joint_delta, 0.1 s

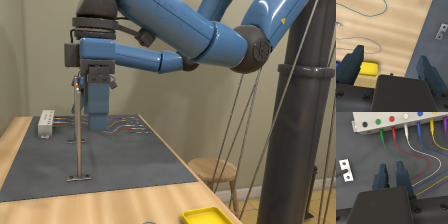R joints 8 15 83 3 -78 -8, 599 -277 76, 34 0 -94, 0 -100 0, 17. L joints 7 29 86 0 -115 -7, 589 275 199, 0 0 -100, 0 -100 0, 94. Torso joints 757. Base. Camera 634 747 319, -34 -91 -23, -94 33 6

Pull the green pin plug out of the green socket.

R496515473499512503500 L500501499500501500500 B500500500
